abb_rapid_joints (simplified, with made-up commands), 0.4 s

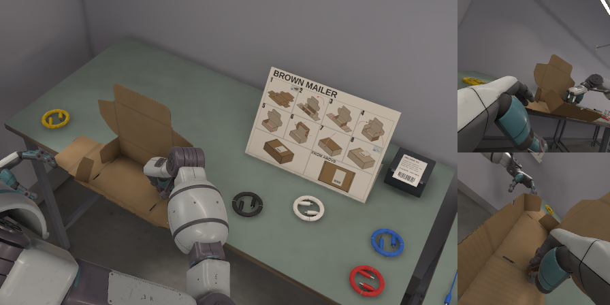R joints 52 41 -46 105 67 -63 -46, 640 -103 823, 20 -2 -98, 11 99 0, 0, tips 21 41 152, 30 56 153, 6 60 152. L joints -4 12 19 109 106 -56 -36, 469 242 812, 26 -88 -39, -89 -6 -46, 92, tips 21 -2 153, 30 -114 155, 6 -115 155. Torso joints 502. Base. Camera -149 -772 2053, 60 34 -72, 53 -85 3
T_ROB_R: MoveAbsJ [52.0,40.9,-45.6,105.4,67.4,-63.2,-45.7], v10, fine, tool0;
T_ROB_R: g_MoveTo 0.0;
T_ROB_R: Set_thumb [20.7,41.0,151.9];
T_ROB_R: Set_index [30.0,56.5,152.8];
T_ROB_R: Set_middle [6.4,60.4,152.0];
T_ROB_L: MoveAbsJ [-4.0,12.2,19.2,108.8,106.2,-55.6,-36.4], v10, fine, tool0;
T_ROB_L: g_MoveTo 92.3;
T_ROB_L: Set_thumb [21.0,-1.7,153.4];
T_ROB_L: Set_index [29.6,-114.2,154.6];
T_ROB_L: Set_middle [5.5,-114.7,154.8];
Set_torso [501.5];
Set_base [0.0,0.0,0.0];

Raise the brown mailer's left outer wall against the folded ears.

T_ROB_R: MoveAbsJ [51.8,40.6,-45.8,104.3,67.8,-62.9,-46.4], v20, fine, tool0;
T_ROB_R: Set_thumb [25.5,73.4,138.1];
T_ROB_R: Set_index [27.7,37.0,142.5];
T_ROB_R: Set_middle [6.7,52.9,148.4];
T_ROB_L: MoveAbsJ [-7.3,12.0,13.3,103.8,116.3,-41.2,-38.0], v150, fine, tool0;
T_ROB_L: g_MoveTo 98.3;
T_ROB_L: Set_thumb [21.0,1.1,153.3];
T_ROB_L: Set_index [29.6,-117.8,154.6];
T_ROB_L: Set_middle [5.6,-117.1,154.8];
Set_base [0.0,0.1,0.0];
